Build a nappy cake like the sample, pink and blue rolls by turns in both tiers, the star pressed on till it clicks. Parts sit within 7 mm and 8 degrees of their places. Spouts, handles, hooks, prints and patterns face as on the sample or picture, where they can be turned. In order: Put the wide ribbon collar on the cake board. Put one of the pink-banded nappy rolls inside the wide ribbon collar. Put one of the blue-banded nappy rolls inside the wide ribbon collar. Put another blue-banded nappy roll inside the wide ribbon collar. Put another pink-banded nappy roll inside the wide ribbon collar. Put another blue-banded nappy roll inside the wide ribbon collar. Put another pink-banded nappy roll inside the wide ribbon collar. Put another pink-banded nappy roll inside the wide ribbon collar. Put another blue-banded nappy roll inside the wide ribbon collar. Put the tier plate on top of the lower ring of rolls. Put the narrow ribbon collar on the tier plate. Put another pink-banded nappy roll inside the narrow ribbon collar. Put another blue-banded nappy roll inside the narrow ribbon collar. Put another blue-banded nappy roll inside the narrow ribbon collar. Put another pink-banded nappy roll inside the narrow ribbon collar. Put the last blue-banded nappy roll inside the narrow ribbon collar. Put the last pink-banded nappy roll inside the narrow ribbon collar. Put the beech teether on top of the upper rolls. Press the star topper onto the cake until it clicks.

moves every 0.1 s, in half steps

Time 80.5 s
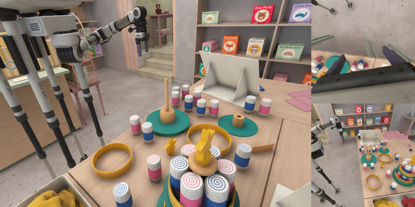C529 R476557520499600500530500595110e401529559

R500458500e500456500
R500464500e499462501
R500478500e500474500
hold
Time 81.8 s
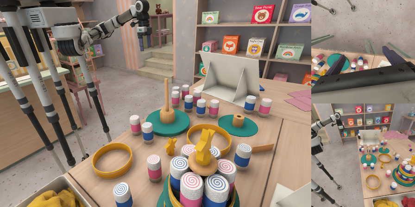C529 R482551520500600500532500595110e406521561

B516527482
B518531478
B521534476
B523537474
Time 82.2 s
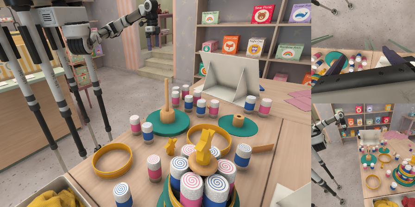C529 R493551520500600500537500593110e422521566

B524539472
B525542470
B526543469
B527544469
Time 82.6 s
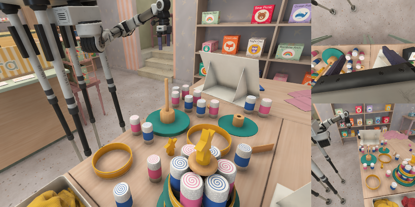C529 R513551519499600500546500589110e443521570

B527544469
B526543469
B525542470
B524540472
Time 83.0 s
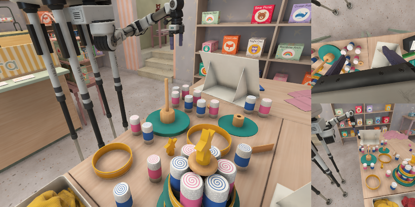C529 R531551516499600500554500584110e466521573

B523538473
B522536475
B520533477
B517529480
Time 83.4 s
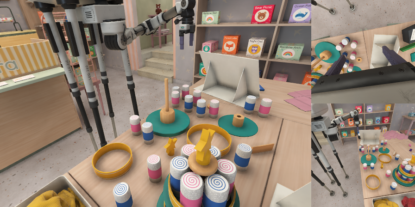C529 R544551513499600500559500581110e486521574

B514524483
B511519486
B509514490
B506510493
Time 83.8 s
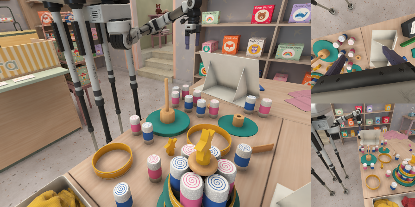C529 R553551510499600500563500578110e497521574

hold
hold
hold
hold
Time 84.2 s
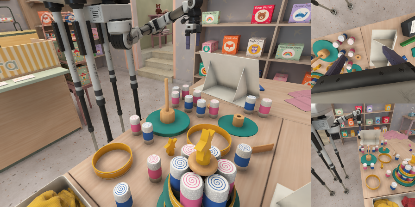C529 R553551510499600500563500578110e498521574

hold
hold
hold
R497508477499496499460e499472496
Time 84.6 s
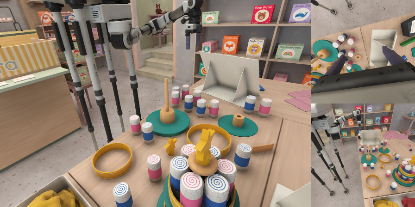C529 R553551510500600500563500578110e498521574

R496520450497490497460e499442490
R493532425499484496460e514446480
R490540408497480497500e537474469
R492546398497478497500e552492459
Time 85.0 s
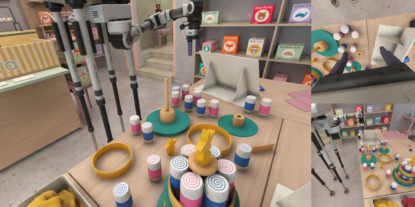C529 R552558493502600499553500585089e502512570

R493548400497478497460
R493548400499478499460
R493550402500478500467
R493552402500476503500
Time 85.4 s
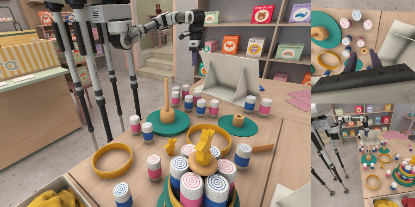C529 R550569473502600499538500592034e515512558

R493552402500476503500
R493552402500478506500
R495554404500480506500
R495556404501480507500
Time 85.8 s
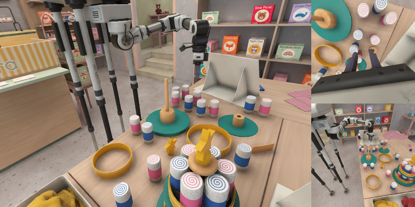C529 R549580452498600500523500597034e528515541

R493554402501478510500
R492554404500480511500
R493556405500480511500
R493558405500482511500
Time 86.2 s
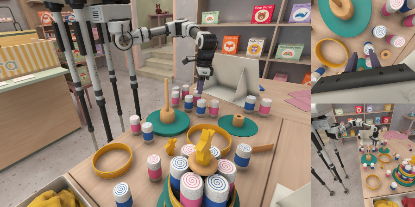C529 R548591435491600501510500600034e537522522

R492560407500482511500
R492562409499482513500
R492564412500482514500
R493564422499484513500
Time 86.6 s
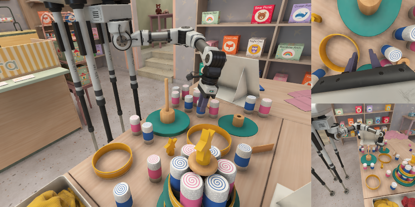C529 R546605413480598500495499600034e540532502

R495562438497486511500
R497550460497490508500
R499536479499494507500
R500518492
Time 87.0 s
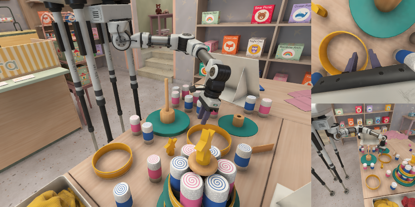C529 R546615406474597497489500599034e540540493

R500506497
hold
hold
R503516514500498500500
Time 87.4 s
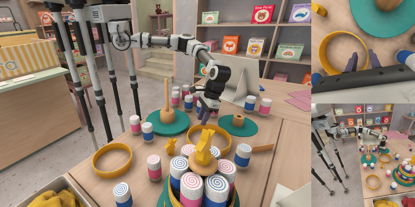C529 R545615406474597497489500599034e540541493

R504532524
R504542518
R503540506
R501534501
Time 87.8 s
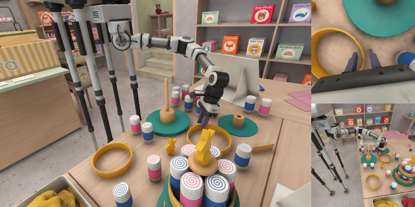C529 R546623409474597497488500599034e539544495

R500524500499500499466
R500512500
hold
hold
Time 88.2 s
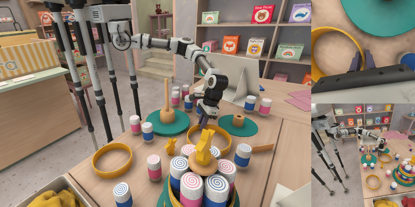C529 R546626409475597496488501599017e539546495

R500500500
hold
hold
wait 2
R500474500
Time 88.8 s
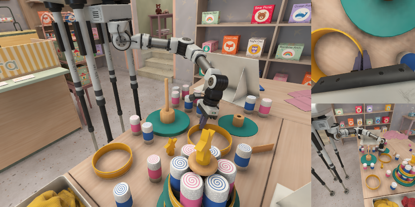C529 R546626409475597496488500599003e539546495

R499446501
R494414506
R490396510
R486386514
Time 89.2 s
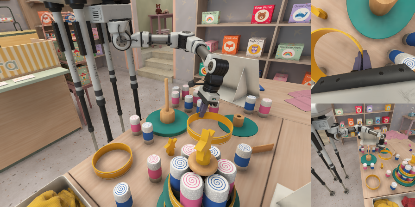C529 R545607410475597496488501599003e540538498

R482388518501502501500
R476390524501504501500
R472392528500504500500
R467396532500504500500
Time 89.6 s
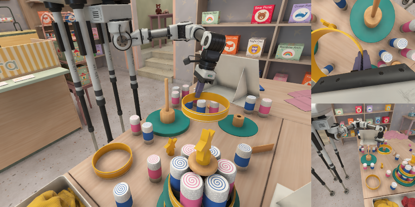C529 R540584416475597497490501599003e540525505

R465398538
R459402544501504501500
R453408549
R446420556500504500500
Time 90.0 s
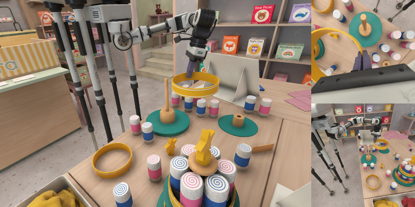C529 R531564425475597498492500600003e537515514

R440436565
R435464573500504503500
R433492575
R436532566501504501500
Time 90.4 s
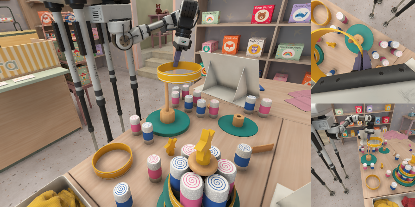C529 R517558440475597498494501600003e533511528

R445564555
R459592541
R470604530499502501500
R480612520500504500500
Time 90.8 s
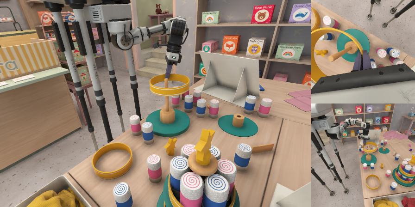C529 R509577448475597499496500600003e531519537

R487614513500504500500
R493614507500504500500
R496612504
R497604503499504499500
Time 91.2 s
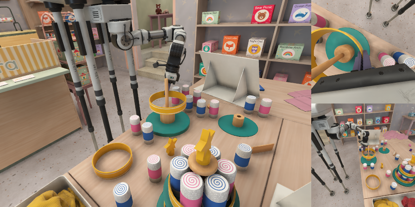C529 R507598449474597500499500600003e531531538

R499594501
R500570500
R500546500
R500522500
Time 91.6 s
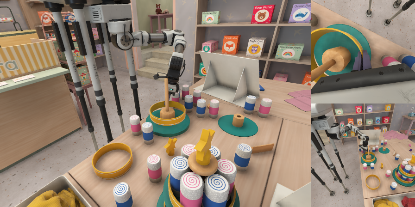C529 R506614449475597499500501600003e531539537

hold
hold
hold
R500512500
R499526499
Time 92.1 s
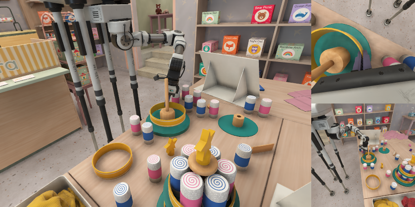C529 R506617449475597499500501600003e531540537

R499528499
R499520499500500500510
R500510500501500499506
hold
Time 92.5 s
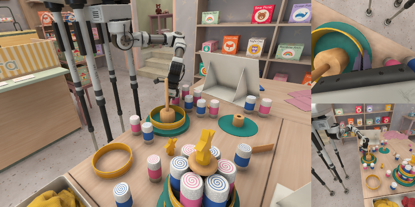C529 R506620449475597500500500600003e532542536

R500500500500500500500
hold
hold
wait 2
R500478500
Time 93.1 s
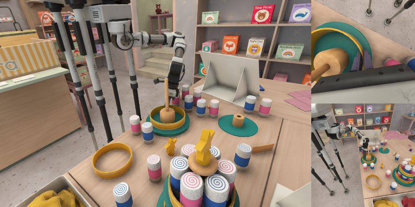C529 R506620449475597500500500600008e532542536

R500452500
R499426501500506497500
R493408501500512492500
R483400503500516489500
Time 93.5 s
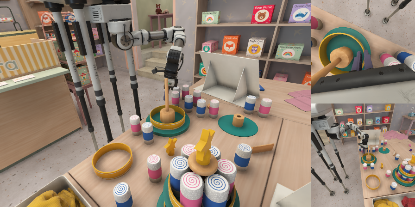C529 R506606449478597501504500600008e532533536

R472402500500518489540
R458412491499518490540
R446424480499518490540
R439444459499516490540
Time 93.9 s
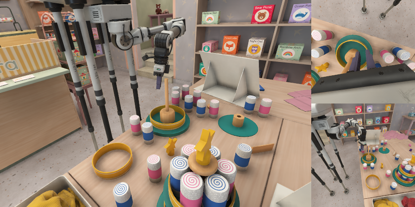C529 R496586447487599502518500598024e533521531

R437464442499516490540
R438488426497518492535
R441508418497518492500e522496363
R445524414496518490500e512506359
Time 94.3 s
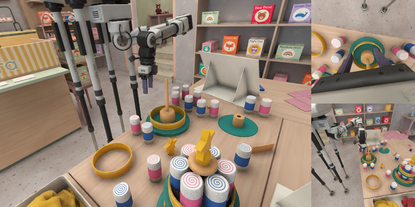C529 R485584433494600502529500596063e539516506

R446534415496516490500
R448544419496512493500
R451548425496508496500
R456550433497504497500
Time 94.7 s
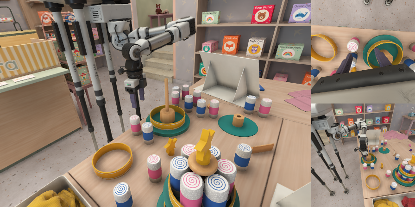C529 R475592416499600500538500593066e537519479

R465546445499502499500
R475538460
R485526476
R493512490
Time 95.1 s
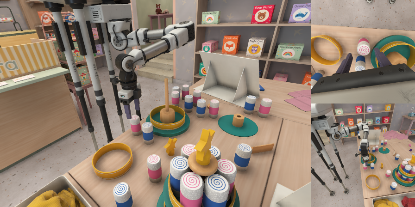C529 R469601407500600500539500592066e534524466

hold
hold
R504516501500502500500
R508534503
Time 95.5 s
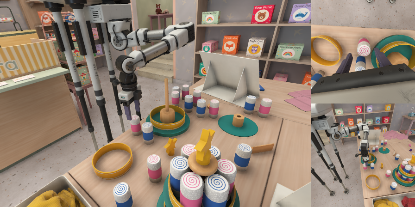C529 R469602407500600500539500592066e534524466

R506544503
R501542501
R500532500
R500522500500500500465
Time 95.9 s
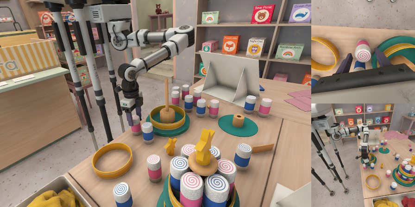C529 R470611408500600500539500592066e534529466

R500512500
hold
hold
hold
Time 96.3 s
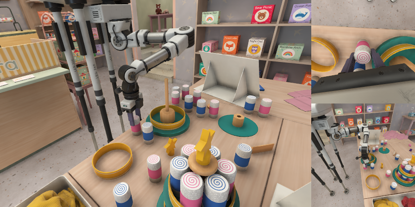C529 R470612408500600500539500592046e534529465

hold
hold
R501500499500500500494
hold
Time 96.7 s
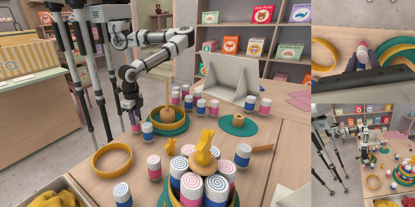C529 R470612408500600500540500592032e534529465

hold
hold
R500486500500496500500
R500470500500488500508
R501462501500476500500
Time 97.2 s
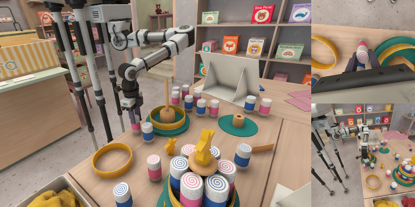C529 R470610407500600500537500593032e534528466

R503464503500468500500
R503466503500462500500e503492508
R504466501500460500500
R508468503500460500500
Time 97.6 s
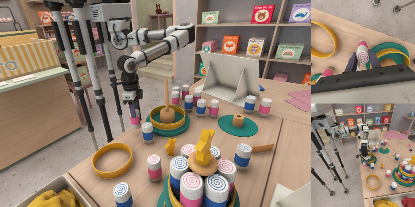C529 R471601408500600500511500599033e535525468

R511470503500462500500
R513470504500462500500
R516470504500460500500
R518472507500460500500
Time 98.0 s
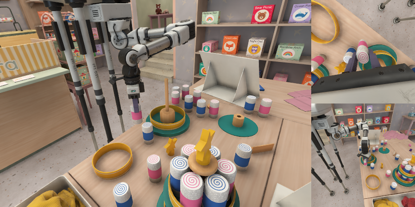C529 R473595409500600500482500598033e536522471

R520472506500460500500
R521476504500462500500
R524476504500462500500
R524478504500460500500
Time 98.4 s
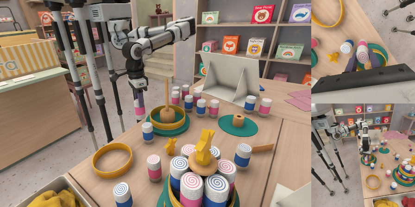C529 R478590410500600500455500589033e537519476

R527478504500460500500
R528480503500460500500
R528482503500462500500
R528484500500462500500
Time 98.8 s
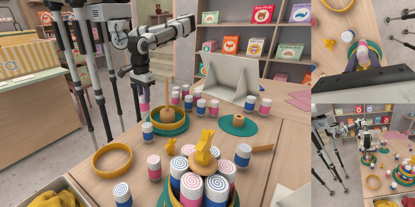C529 R483585410500600500431500573033e538516481

R528482500500460500500
R530482499500460500500
R530484499500462500500
R530486499500462500500
